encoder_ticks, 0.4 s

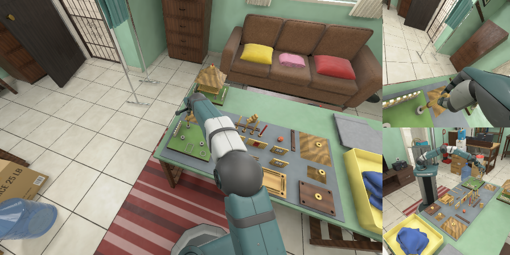R joints -84 59 55 25 0, 123 775 174, 0 6 -100, 11 99 6, 0, tips 15 36 124, 16 56 126, 7 44 63. Torso joints 655. Base. Head 72 54. Camera -37 242 803, 18 55 -81, 95 -32 0
1090,2724,2669,2336,2053,0,15,36,124,16,56,126,7,44,63,655,0,0,2048,2862,2666

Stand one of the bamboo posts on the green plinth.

1088,2728,2672,2330,2054,0,16,45,121,18,45,122,7,44,63,655,0,0,2048,2861,2666
